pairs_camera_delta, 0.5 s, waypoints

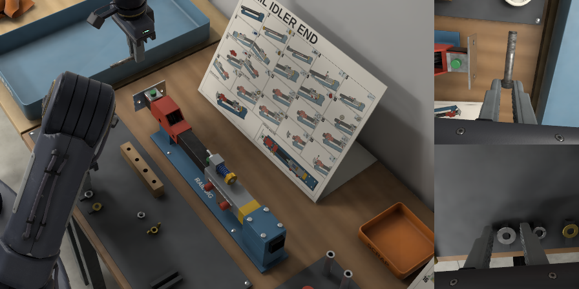R -293 73 1469, -1 64 77, 57 64 -52, 33. L -179 -203 1516, 0 63 78, -57 -64 52, 13. Base. Camera 1206, 0 -63 -78

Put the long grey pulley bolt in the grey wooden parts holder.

R: position x=+23 y=-48 z=-41 rotation rx=-0.1 ry=+8.0 rz=+9.9 grip=-3 | L: position x=-69 y=+37 z=-14 grip=-13 | base forward=+0 left=+0 turn_left=+0.0
